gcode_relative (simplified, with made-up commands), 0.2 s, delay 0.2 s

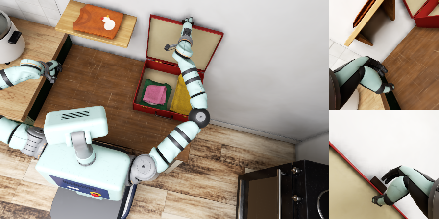R 777 -240 1229, 75 0 -66, 66 0 75, 47, tips 12 9 105, 18 69 106, 3 69 106. L 439 322 1043, 0 0 -100, -100 0 0, 32, tips 13 -17 104, 18 -62 105, 3 -61 105. Base. Camera -31 -221 2036, 40 -2 -92, 23 -96 12

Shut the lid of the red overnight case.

T1 G91 G1 X2.2 Y-0.2 Z-0.6 A0.0 B0.0 C0.0 S48.5
T2 G91 G1 X0.0 Y0.0 Z0.0 A0.0 B0.0 C0.0 S32.0
